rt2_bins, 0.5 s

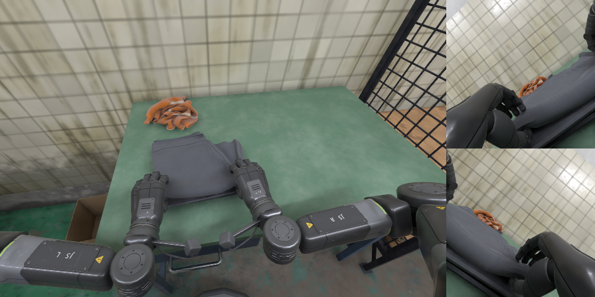R 422 -102 882, 66 10 -74, 73 11 67, 31, tips 15 23 124, 21 70 125, 4 70 125, -13 70 122, -27 72 109. L 412 102 881, 67 -3 -74, -74 3 -67, 32, tips 15 -23 124, 21 -70 125, 4 -70 126, -13 -70 121, -28 -72 109. Base. Head -9 43. Camera 105 -12 1354, 68 -11 -73, -15 -99 1

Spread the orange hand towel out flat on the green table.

0 120 127 130 129 132 126 175 128 128 128 128 128 128 128 128 128 128 128 128 128 128 128 121 127 131 128 130 126 176 128 127 128 128 128 128 128 128 128 128 128 128 128 128 128 128 128 128 128 128
